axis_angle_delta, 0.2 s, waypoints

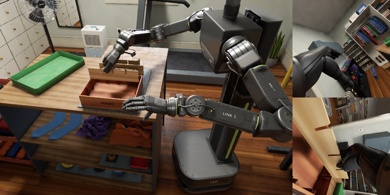R 644 -55 721, 61 -3 -80, 27 95 17, 0, tips 12 34 104, 20 44 105, 5 46 106, -8 36 47, -18 35 43. L 514 382 816, 76 -11 -64, -64 9 -76, 81, tips 13 10 103, 18 -89 104, 3 -90 105, -11 -90 102, -24 -88 86. Base. Camera 523 908 1320, -7 -76 -64, -99 11 -2

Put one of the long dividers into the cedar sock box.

right position: 0.0 0.0 -0.3; thumb: 0.2 2.0 -0.9; index: -0.3 -0.9 -0.4; middle: -0.1 -1.1 -0.6; ring: 0.0 0.0 0.0; little: 0.0 0.0 0.0
left middle: 0.0 0.0 0.0
base: 0.0 0.0 0.0
